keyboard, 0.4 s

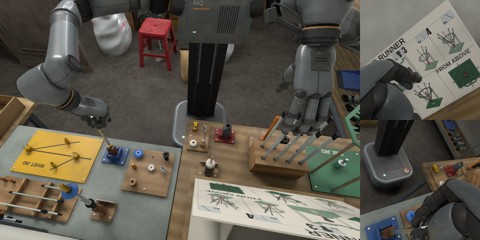R -283 534 365, -22 97 -13, 86 26 43, 0, tips 17 37 122, 24 55 124, 6 53 123, -13 40 60. L 234 349 279, 0 100 0, 8 0 100, 96, tips 17 13 122, 29 -106 123, 6 -107 125, -18 -107 121. Base. Camera 778, -1 82 58, 100 1 0

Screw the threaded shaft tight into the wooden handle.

R> d1 s2 i1 e50 l1 x1 ring 0 1 -1
